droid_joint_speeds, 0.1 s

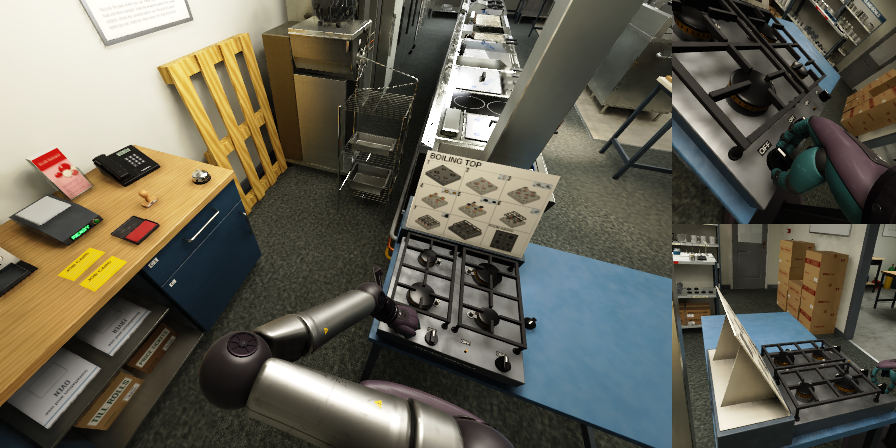R joints -92 82 -58 120 56 39 75, 360 103 78, 0 0 -100, 28 -96 0, 28, tips 14 25 124, 24 68 125, 6 68 125, -11 43 56, -22 42 51. Torso joints 822. Base. Camera 14 184 886, 62 23 -75, 35 -94 0

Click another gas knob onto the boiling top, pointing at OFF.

[0.02, 0.04, 0.05, -0.03, 0.03, -0.03, 0.01, 0.87, 0.003, 0.011, -0.005, -0.001, -0.011, 0.000, 0.000, 0.000, 0.000, 0.000, 0.000, 0.000, 0.000, 0.000, 0.000, 0.000, 0.000, 0.000, 0.00]
